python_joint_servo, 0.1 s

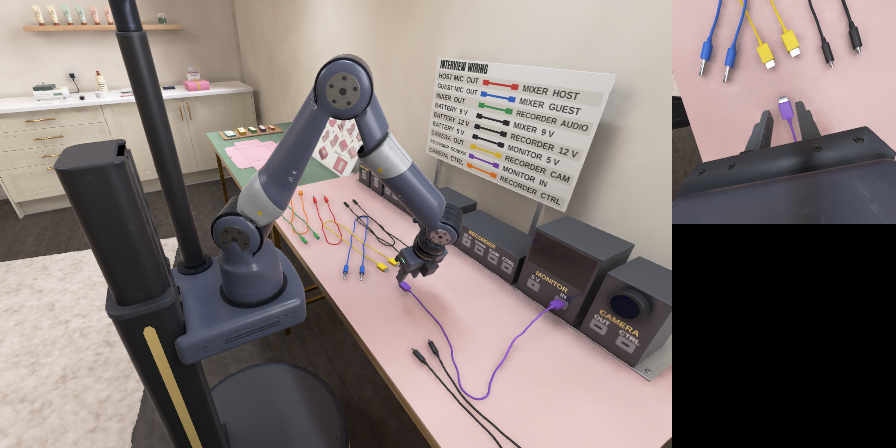R joints 32 43 95 25 59 -138, 427 -135 868, 1 42 -91, 100 -1 0, 35. Torso joints 495. Base. Camera -42 -670 1429, 38 77 -51, 89 -45 -1
arm.servo_j([0.559, 0.744, 1.650, 0.434, 1.028, -2.401])
arm.gripper.move(0.035)
torso.move(0.495)
base.move(0.000, 0.000, 0.000)

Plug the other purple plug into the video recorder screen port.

arm.servo_j([0.561, 0.793, 1.644, 0.442, 0.991, -2.430])
